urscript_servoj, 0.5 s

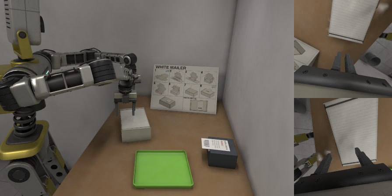R joints 102 5 -114 81 110 -71 -17, 442 21 124, -5 0 -100, 100 -7 -5, 74. L joints 82 39 -81 86 84 -94 -48, 506 198 152, 0 0 -100, -100 7 0, 13. Torso joints 468. Base. Camera 336 -946 641, 21 89 -41, 97 -23 -1
servoj([1.7815, 0.0844, -1.9916, 1.4067, 1.9146, -1.2349, -0.2953]) # right
rq_move(84) # right
servoj([1.4387, 0.6740, -1.4098, 1.4991, 1.4583, -1.6413, -0.8297]) # left
rq_move(225) # left
set_torso([0.468])
set_base([0.000, 0.000, 0.0000])

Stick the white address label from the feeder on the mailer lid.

servoj([1.7974, 0.0903, -1.9750, 1.4101, 1.9249, -1.2568, -0.2955]) # right
servoj([1.4393, 0.6724, -1.4092, 1.4948, 1.4577, -1.6406, -0.8309]) # left
